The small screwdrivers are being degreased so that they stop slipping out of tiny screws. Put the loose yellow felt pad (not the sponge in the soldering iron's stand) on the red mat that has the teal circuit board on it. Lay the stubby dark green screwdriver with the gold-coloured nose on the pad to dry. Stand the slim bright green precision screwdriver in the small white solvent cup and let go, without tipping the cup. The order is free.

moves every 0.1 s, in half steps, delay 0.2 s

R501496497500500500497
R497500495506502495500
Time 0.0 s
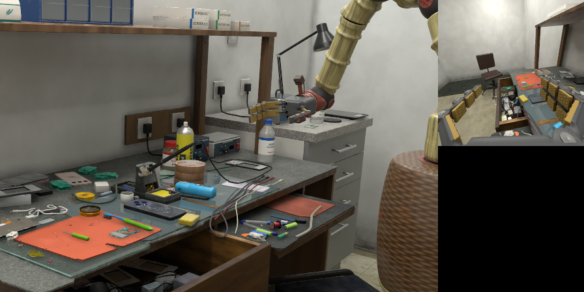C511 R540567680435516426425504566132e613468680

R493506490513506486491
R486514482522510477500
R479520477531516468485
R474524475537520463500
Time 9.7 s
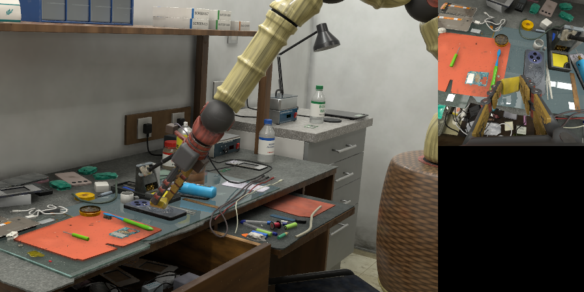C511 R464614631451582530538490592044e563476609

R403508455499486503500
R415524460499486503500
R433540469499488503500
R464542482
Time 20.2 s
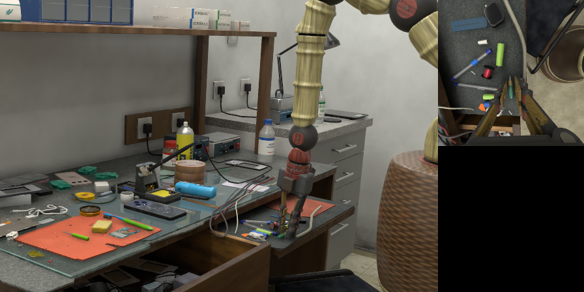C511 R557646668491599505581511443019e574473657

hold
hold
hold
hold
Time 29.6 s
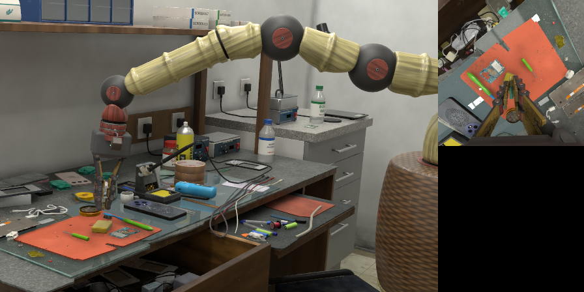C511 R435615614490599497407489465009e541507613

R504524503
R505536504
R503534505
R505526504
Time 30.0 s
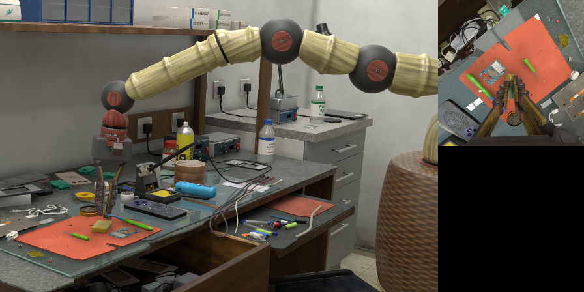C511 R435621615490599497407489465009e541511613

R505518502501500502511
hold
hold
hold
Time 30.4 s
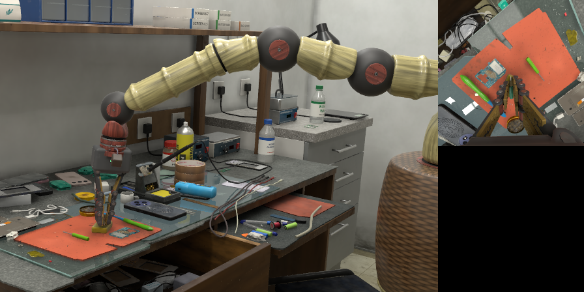C511 R435625615489599497407489465009e540515613

hold
hold
hold
hold
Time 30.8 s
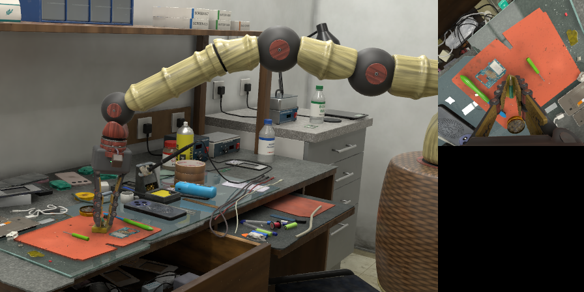C511 R435625615489599497407489465020e540514613

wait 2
R504474500
R503454496500496500500
R494444480504480503500
R488458463505460506504
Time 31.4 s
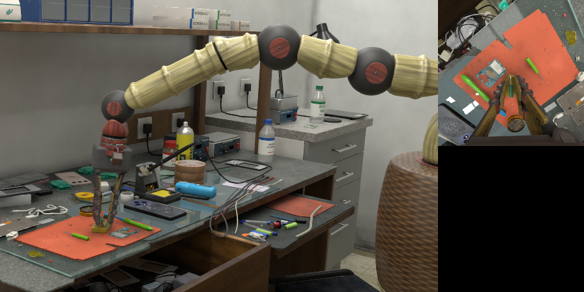C511 R434621615489599497407489464020e541511613

R479478450508450507500
R476496449508446507505
R478512453510448506500
R483516462508452507500
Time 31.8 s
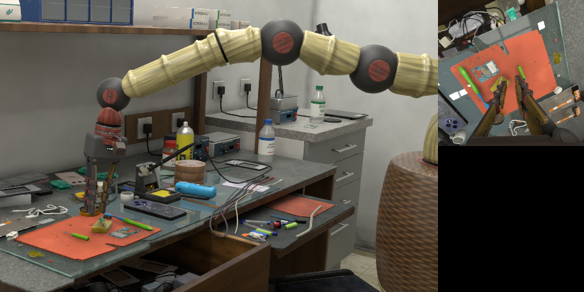C511 R430616606486599498425488435021e540513607

R493522477507464505500
R499524489505478504500
R503514496502488504500
hold
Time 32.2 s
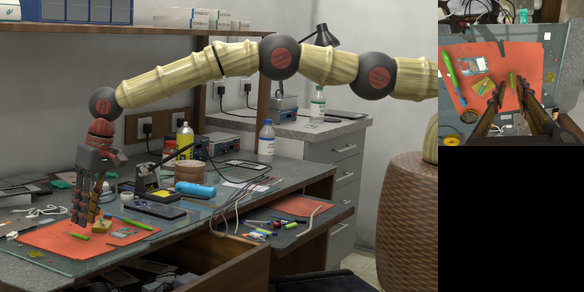C511 R426622600482598500447490416025e539520604

hold
hold
R507498501
R505500502
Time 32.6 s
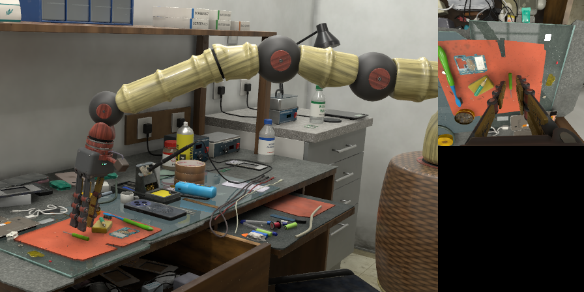C511 R426622600482598499448490415025e539520604

R504504503
R502504504
R502504504499500503497
R502504504
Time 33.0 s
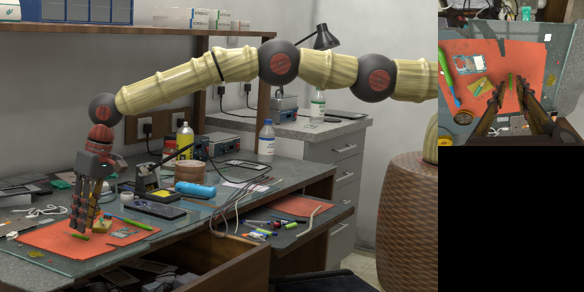C511 R425624600482598499448490415025e539523604

R504504503
R505506502501500502500
R505504502
R507504501
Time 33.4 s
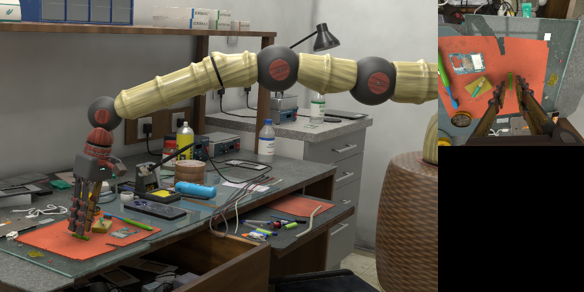C511 R424626601481598499448489415022e539526604

R507504501
R507506501
R509506500
R509506500
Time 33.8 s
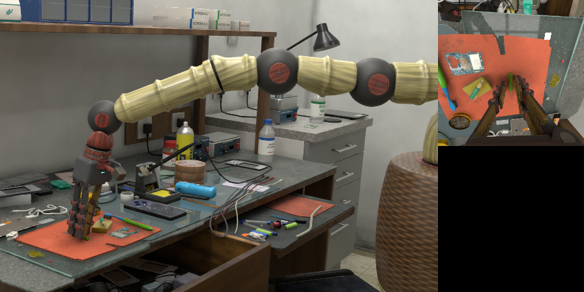C511 R424629601481598499448489415022e539528604

R509504500
R510494502
hold
R509494500
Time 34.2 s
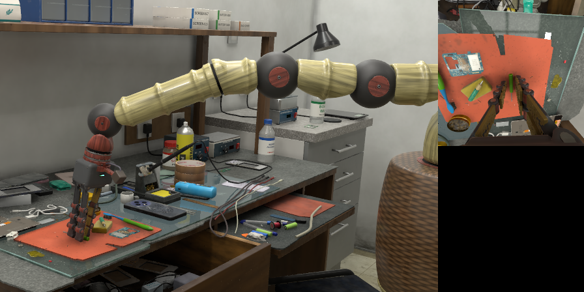C511 R424629601480598499448489415022e539529604

hold
hold
hold
R507496501
R507496501500500500485
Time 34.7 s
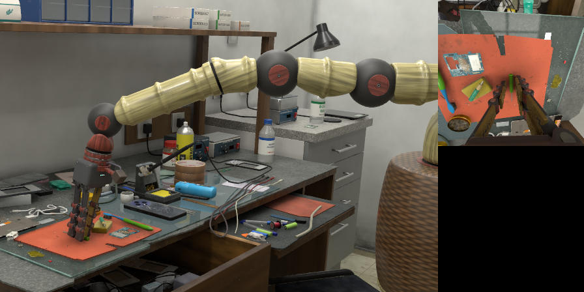C511 R424629601480598499448489415022e539528604

hold
hold
R509496500
R509496500499500503500
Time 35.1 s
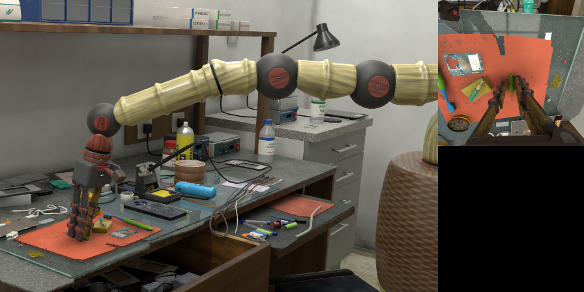C511 R424629601481598500448490415017e539530604

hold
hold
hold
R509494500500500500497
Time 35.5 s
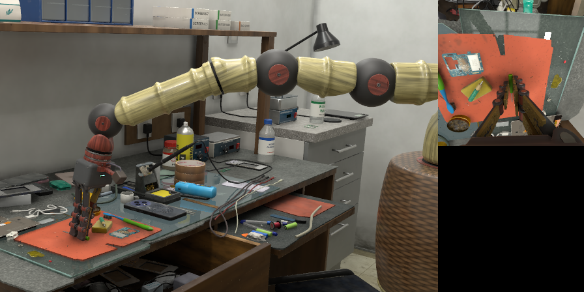C511 R424629601480598499448489415009e539528604

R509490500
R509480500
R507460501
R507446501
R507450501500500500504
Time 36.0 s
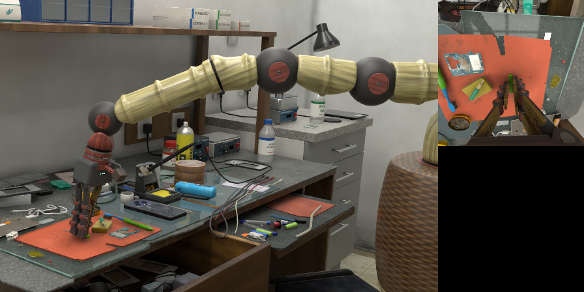C511 R424624601480598499448489415009e539524604

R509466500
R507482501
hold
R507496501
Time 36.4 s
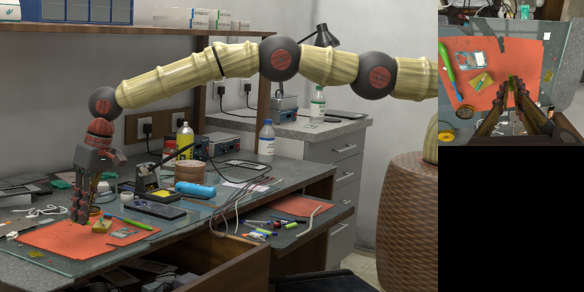C511 R424619601480598499448489415007e539519604

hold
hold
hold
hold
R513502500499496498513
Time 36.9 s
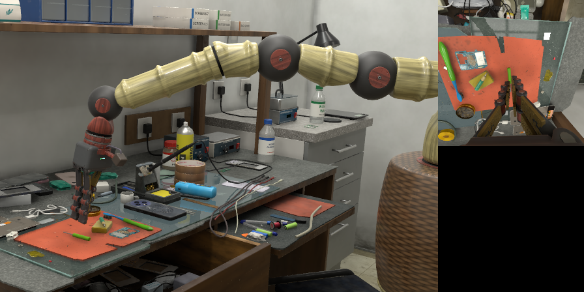C511 R424619601480598499448489415003e539519604

R520510499497494495523
R521514498495492496500
R517512498495494496500
R513504500498496496500
R512500501
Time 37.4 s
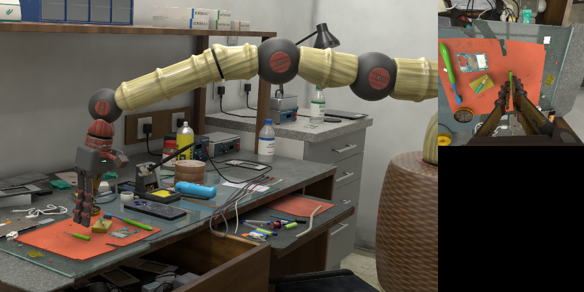C511 R426622600484599496452489413007e539522605

hold
hold
hold
hold
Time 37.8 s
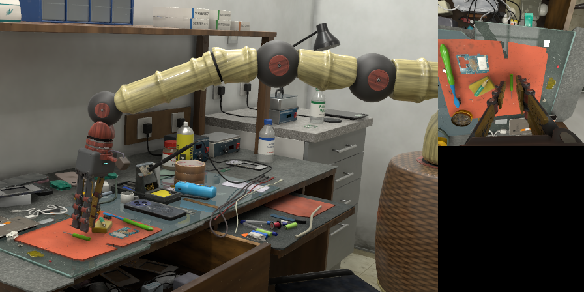C511 R427623600485599496453489413026e539523605

hold
hold
R510492502
hold
hold
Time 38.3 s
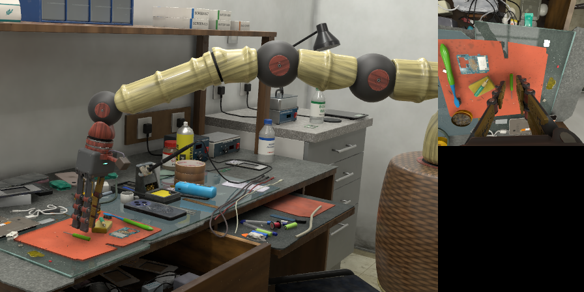C511 R427623600485599496453489413026e539522605

hold
hold
hold
R507498501
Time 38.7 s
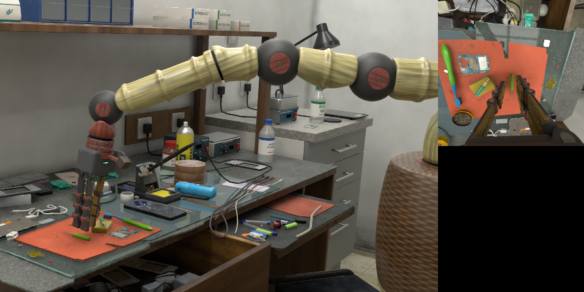C511 R427623600485599496453489413026e539522606

R506502499500502500497
R504506500
R504506498
R504506500
R506504499499502503500
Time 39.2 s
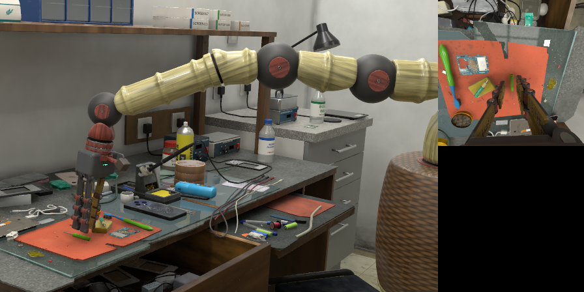C511 R427624600485599496452489413026e539526605

R506504499
R508502498
R509506500
R509506500
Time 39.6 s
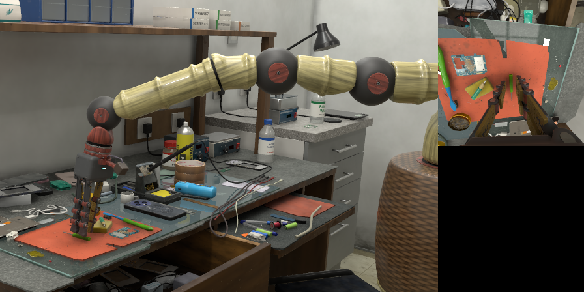C511 R426626600484599496451489413023e539528605

R510508502
R510504502
R510504502500500500500
R512504501
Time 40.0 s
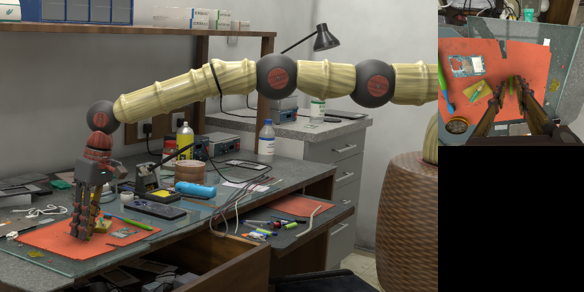C511 R426629600485599496451489413023e539531605

R512494501
hold
hold
hold
